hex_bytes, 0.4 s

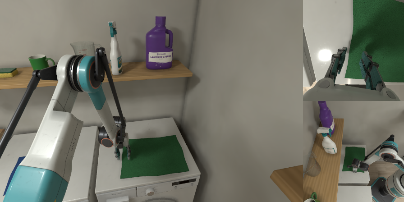R -161 803 671, 5 100 1, 100 -5 4, 50. Camera 851, 1 52 85, 100 -1 0

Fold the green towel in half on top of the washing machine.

7F67F69307F280080B959
